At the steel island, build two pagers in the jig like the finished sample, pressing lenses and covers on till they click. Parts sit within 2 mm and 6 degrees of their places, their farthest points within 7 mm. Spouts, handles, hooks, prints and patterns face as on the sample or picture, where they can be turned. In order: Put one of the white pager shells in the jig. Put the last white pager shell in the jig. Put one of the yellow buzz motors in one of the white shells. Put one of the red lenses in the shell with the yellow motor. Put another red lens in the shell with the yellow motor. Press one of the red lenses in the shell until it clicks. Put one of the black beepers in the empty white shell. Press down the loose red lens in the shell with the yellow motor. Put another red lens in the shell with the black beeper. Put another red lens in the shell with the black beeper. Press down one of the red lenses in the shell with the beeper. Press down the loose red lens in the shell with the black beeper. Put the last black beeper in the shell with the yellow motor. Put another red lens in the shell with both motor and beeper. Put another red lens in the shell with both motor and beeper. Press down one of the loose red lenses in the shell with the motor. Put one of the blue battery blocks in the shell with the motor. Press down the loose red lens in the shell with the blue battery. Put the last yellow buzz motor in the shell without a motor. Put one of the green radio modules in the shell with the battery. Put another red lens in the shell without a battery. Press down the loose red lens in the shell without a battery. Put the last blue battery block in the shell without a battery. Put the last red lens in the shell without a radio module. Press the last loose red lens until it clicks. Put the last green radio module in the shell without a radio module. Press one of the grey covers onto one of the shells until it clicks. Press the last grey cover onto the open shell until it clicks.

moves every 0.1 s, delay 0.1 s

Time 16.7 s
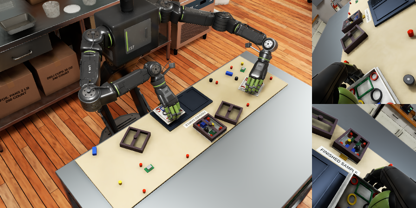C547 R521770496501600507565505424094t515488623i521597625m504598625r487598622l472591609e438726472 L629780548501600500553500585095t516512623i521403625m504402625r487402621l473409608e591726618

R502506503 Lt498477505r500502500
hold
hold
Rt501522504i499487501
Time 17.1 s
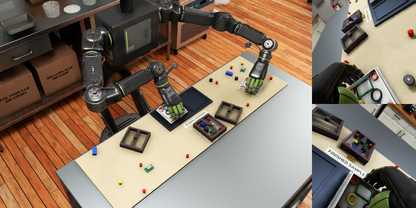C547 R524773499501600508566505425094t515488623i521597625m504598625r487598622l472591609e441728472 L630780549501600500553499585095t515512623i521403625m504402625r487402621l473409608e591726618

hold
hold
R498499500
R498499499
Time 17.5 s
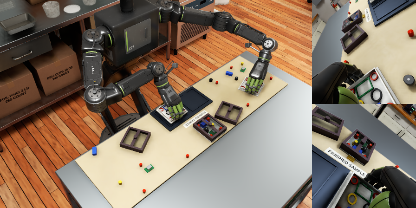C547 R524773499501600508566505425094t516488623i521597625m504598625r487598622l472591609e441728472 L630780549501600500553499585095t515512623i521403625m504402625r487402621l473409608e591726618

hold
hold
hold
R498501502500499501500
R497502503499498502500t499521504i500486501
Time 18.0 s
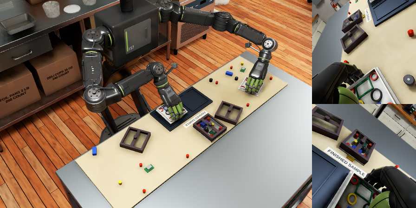C547 R523773498501600508566505425094t516489623i521597625m504598625r487598622l472591609e441728472 L630780549501600500553499585095t515512623i521403625m504402625r487402621l473409608e591726618

R498504502
R499505500
R499504498 Li500515502
R499501496
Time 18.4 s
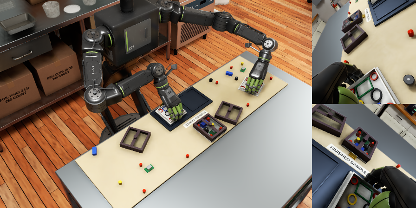C547 R523776499499600507567506426094t515488623i521597625m504597625r487598622l472591609e441729473 L630780549501600500553499585095t515512623i521403625m504402625r487402621l473409608e591726618

R499501498496500500500
R499502502493500500500
R499502502494500500500
hold
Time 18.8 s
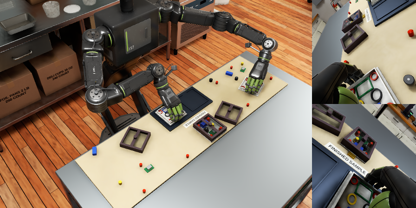C547 R523777498499600501567501426094t516488623i521597625m504597625r487597622l472591609e442729473 L630780549501600500553499585095t515512623i521403625m504402625r487402621l473409608e591726618

hold
Rt498522504r501498500
Rt498516503i500490501m500495500 L498500501
Rt499505501i500497500m500498500r500499500 L496495500500499500500
R499500501t500499499i500501500m500501500r500501500l500501500 L492489499500497500500
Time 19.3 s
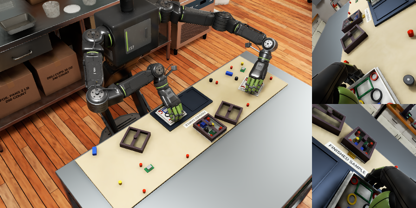C547 R523777498499600499567500426094t516488623i521597625m504597625r488597622l472591609e443729473 L629780549501600500553499585095t515512623i521403625m504402625r487402621l473409608e591726618

Rt500497498i500504500m500504500r500504500l500503499 L482483495500493500500
Rt500495497i500504500m500506500r500504500l500505498 L471482492500488501500
R498498500t499492495i500513497m500514498r500512498l500514493 L462486489500484501500
R498496500t499497498i500510497m500510498r500510498l500515492 L457492487500482501500
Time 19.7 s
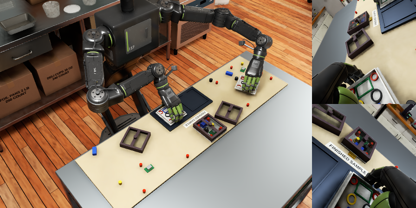C547 R523777498499600499567500426096t516483620i521601625m504602625r487601622l472595607e443730473 L621774546500600501541499591094t514512623i521403625m504402625r487402621l473409608e592725626

R499492500t500502502i500506498m500506499 L456495486501482501500
R498487498t500504503l500504497 L456495486501481501500
R492481489500501500500 L456495486500481501500e500493506
R484479479500502500500 L456495487500481501500
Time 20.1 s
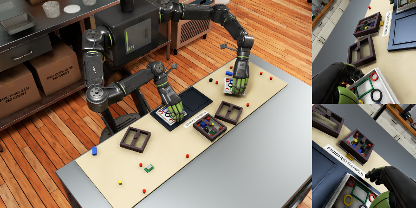C547 R523774498499600499567500426096t515482621i521610622m504610624r487610620l472608600e443728473 L605772540499600502517498598094t514512623i521403625m504402625r487402621l473409608e591723635

R478481472500503499500i500499500 L456495487501481501500
R476486468501503499500 L456495486501481502500
R475490465501503500500 L457496486500480502500t501478505i500515501
R475494465500504500500 L459497487500480501500
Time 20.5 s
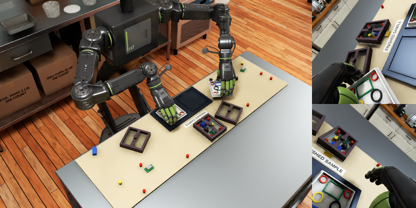C547 R513766484499600500563501423096t515484621i521609622m504610624r487610620l472608600e430723471 L584770533497600503485497599094t514512623i521403625m504402625r487402621l473409608e591722633

R478501470500504500500 L459497487501481501500
R483506476 L459498487501481501500
R490505487500501500500 L459499487500480501500
R496501496 L459500487500481502500e494508453
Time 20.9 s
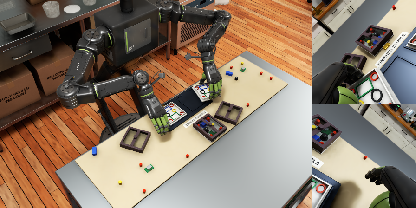C547 R505767472499600501560501420096t515484621i521609622m504610624r487610620l472608600e416721472 L565770527495600502457496590095t515512623i521403625m504402625r487402621l473409608e592725620

L463502488500483502500e492506455
L469504491500486501500
L480507495500491500500
L490509498500495500500
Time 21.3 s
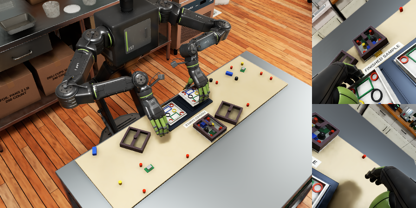C547 R504767471499600501560501420096t515484621i521609622m504610624r487610620l472608600e415721472 L551771522493600501439495579095t515512623i521403625m504402625r487402621l473409608e589728601

R500499502 L496506500
hold
hold
hold
hold
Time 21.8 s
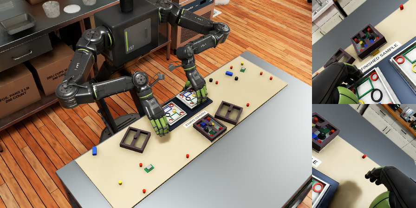C547 R504767471499600501560501420096t515484621i521609622m504610624r487610620l472608600e415721472 L549774521493600501435495576094t515512623i521403625m504402625r487402621l473409608e587730598

hold
R500499502
R501499502
hold
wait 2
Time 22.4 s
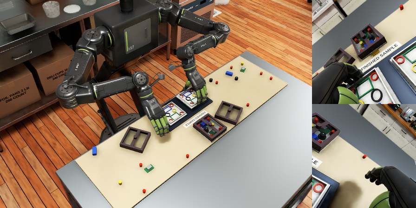C547 R505768472499600501560501420096t515484621i521609622m504610624r487610620l472608600e415721472 L549774521493600501435495576094t515512623i521403625m504402625r487402621l473409608e587730598

Rt500501500m500498500
Ri498499501m500483500r500492502l500498501
Rt500502501i496498501m501453488r500466498l500483507
Rt500503501i495497501m502440465r501438476l505446499
Rt500503502i496497501m502455456r502441452l507434473
Rm502479464r504467451l506452456
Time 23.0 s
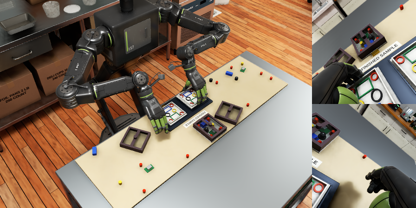C547 R505768472499600501560501420085t515486622i517607623m504564612r486574617l473586607e415721472 L549774521493600501435495576094t515512623i521403625m504402625r487402621l473409608e587730598

Rr502491469l503484463
Rm500498493r500499489l501500482
Rr500500496
R496497495500501500500t500515501i500489501l501500497 L501498502
